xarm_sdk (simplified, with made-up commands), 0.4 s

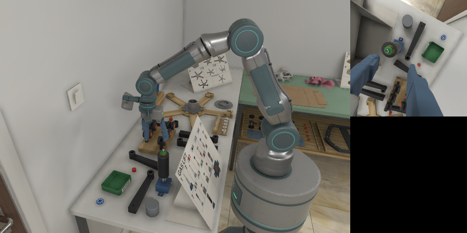R 557 -44 266, 2 -1 -100, 99 -16 2, 66. Base. Camera 446 853 908, 0 -86 -52, -100 -1 1
arm.set_servo_cartesian([556.5, -44.2, 265.8, 178.7, 0.1, 80.7])
arm.set_gripper_position(620)
base.move(0.0, 0.0, 0.0)

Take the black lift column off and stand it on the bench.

arm.set_servo_cartesian([521.0, -16.2, 220.2, 179.9, 0.2, 80.6])
base.move(-0.2, 0.0, 0.0)
